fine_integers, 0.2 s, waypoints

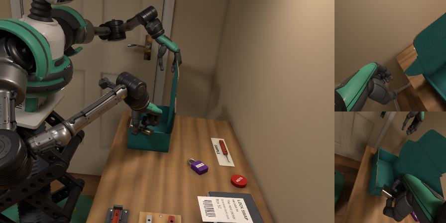R 411 -149 82, 1 0 -100, 45 89 0, 13, tips 18 29 105, 17 69 107, 6 45 63, -10 43 56, -22 42 51. L 483 188 203, 0 0 -100, -100 0 0, 30, tips 15 -25 125, 21 -69 125, 4 -69 125, -12 -70 122, -27 -72 110. Base. Camera 436 -917 532, 6 90 -43, 99 0 12
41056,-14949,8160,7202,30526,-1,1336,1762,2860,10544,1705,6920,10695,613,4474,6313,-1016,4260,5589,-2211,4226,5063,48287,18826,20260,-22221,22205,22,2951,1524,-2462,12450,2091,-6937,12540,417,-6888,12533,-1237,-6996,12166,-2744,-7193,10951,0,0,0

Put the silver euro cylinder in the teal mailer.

41675,-9377,8625,7866,30364,-4,0,1892,4154,10035,1922,5579,10116,614,4482,6315,-1063,4211,5662,-2174,4227,5048,48245,18867,20267,-22223,22210,4,2936,1525,-2465,12454,2088,-6934,12468,416,-6881,12536,-1240,-6947,12169,-2741,-7235,10955,13,7,2
